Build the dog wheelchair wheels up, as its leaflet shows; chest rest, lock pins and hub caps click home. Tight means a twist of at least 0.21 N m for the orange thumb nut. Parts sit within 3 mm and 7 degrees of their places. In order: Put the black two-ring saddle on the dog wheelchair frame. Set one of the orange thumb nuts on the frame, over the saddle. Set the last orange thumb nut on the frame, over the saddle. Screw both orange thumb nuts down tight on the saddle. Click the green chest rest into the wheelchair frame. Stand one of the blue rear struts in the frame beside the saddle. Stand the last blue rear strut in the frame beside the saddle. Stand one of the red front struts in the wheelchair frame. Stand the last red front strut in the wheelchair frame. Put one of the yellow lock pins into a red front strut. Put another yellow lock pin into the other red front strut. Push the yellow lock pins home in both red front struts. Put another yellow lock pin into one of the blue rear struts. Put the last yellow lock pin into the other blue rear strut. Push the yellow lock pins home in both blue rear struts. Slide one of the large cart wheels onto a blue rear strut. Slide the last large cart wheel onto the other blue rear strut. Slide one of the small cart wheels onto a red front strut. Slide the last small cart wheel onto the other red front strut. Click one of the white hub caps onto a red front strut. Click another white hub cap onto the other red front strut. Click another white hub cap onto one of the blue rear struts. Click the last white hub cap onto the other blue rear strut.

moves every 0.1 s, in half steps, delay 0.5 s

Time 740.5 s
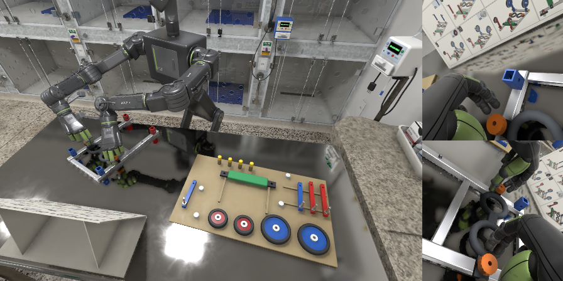C543 R359670430504600497574495433034t515522624i524571626m507571625r490541566l478540559e341633519 L398670404501600496478504597037t514480625i524429625m506428625r490460566l479461559e468609425

Rt501506498i499494498r500500497 L503496499499502502500t501486496i499507498m500506498r500500497
R501496503500502500500t501507498l500500498 L502496501499502502500t501486496i499507498m500507498r500500497l501499498
Rt501509498i499492498m500496499r500500497l500500498 L504496502500502500500r500500497l500500498
R502494501500508500500t501509498l500501498 L504496502500508500500t500485496r500500497l500500498
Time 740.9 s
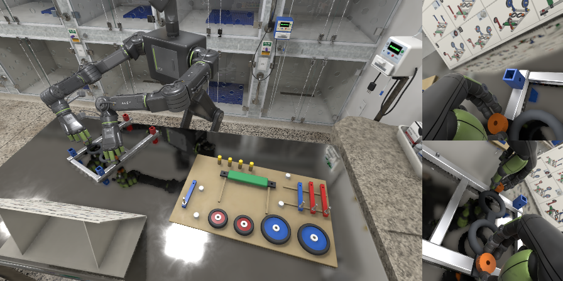C543 R358670429503600498573496432021t515530623i524566625m506565624r490541564l479540558e341633519 L398670404501600496479504598021t516471624i524435625m506434624r490460565l478461558e469608425

R501496503501538503500t501510498r500501497l500501498 L502496501500538500500
R503496504501568503500i499491498m500496499r500501497l500501498 L503496499500568500500i499508498r500499497l500499498e559488481
R504496505500582500500t502509498i499492498l500501498e488518537 L504496500500582500500
R505496503498586499500t502511497i498491498m500495498r500501498 L504496500499586502500
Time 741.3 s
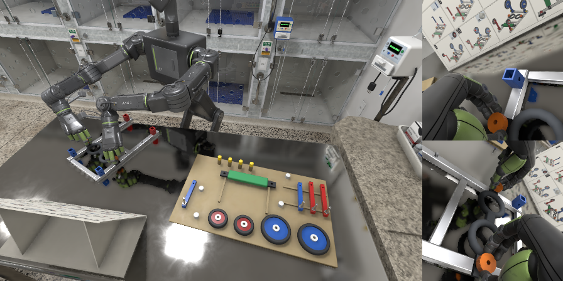C543 R358670429503600497571496430021t515530623i524566625m506565624r490540561l479540555e341634520 L398670404501600496481505598020t516470624i524435625m506435624r490460561l479460555e469608425

R504498502500590500500t503513496i498490497m500495498e500512509 L504498500499590502500i498507498r499499499l500499499e575494489
R504496502500590500500t503514496m500494498r500501499 L503496499500590500500
R503496499500584500500r500501499 L503496499502584501500
R503496499500574500500m500495498e514506476 L502498501501574503500r500499499l500500499e532486498
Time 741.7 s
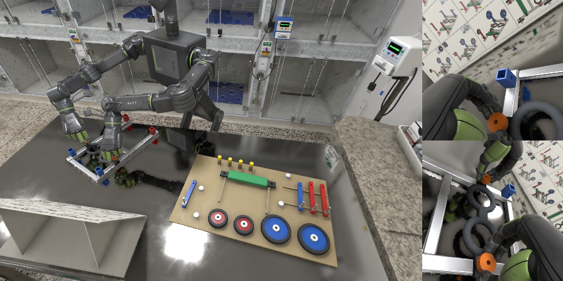C543 R358670430501600497536497407020t514530624i525565625m506564624r490541557l478541552e338635527 L398670404500600496524504597019t516470624i524436625m507435624r491459557l479459552e480606421

R502496501499566502500e532518460 L501498503501566503500
R504496502500562500500 L499496502500562500500
R504498502500560500500 L500496500499560502500
R502498501502560501500 L499496502501558503500e498542499
